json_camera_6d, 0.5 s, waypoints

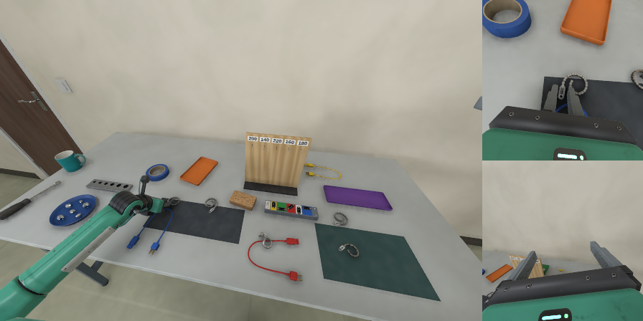R 452 -99 269, -5 -57 82, 99 -15 -4, 110. L -339 188 761, 18 22 96, 96 17 -21, 20. Base. Head 5 39. Camera 645, 0 -78 -63
{"right": {"position": [0.452, -0.099, 0.269], "rotation": [-0.147, -0.806, -0.574, 0.988, -0.151, -0.041], "gripper": 0.110}, "left": {"position": [-0.339, 0.188, 0.761], "rotation": [0.210, -0.961, 0.178, 0.962, 0.171, -0.214], "gripper": 0.020}, "base": [0.000, 0.000, 0.000], "head": [0.087, 0.681]}

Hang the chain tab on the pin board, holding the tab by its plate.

{"right": {"position": [0.451, -0.099, 0.269], "rotation": [-0.146, -0.806, -0.574, 0.988, -0.150, -0.040], "gripper": 0.110}, "left": {"position": [-0.339, 0.189, 0.762], "rotation": [0.211, -0.961, 0.179, 0.962, 0.171, -0.214], "gripper": 0.000}, "base": [0.000, -0.001, 0.000], "head": [0.087, 0.681]}
